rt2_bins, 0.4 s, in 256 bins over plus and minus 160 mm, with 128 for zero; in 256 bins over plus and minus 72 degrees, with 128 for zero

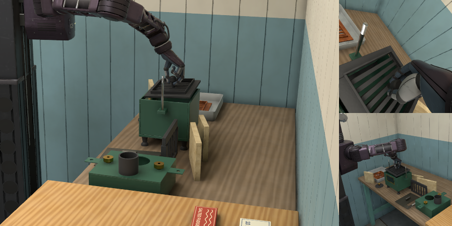R 504 -124 221, -15 -3 -99, 99 4 -15, 10, tips 12 27 104, 19 51 105, 4 49 106, -9 36 47, -18 35 43. Base. Camera 513 -1968 683, -1 95 -30, 100 2 3

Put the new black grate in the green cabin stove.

0 123 125 122 128 128 128 255 128 128 128 128 128 128 128 128 128 128 128 128 128 128 128 128 128 128
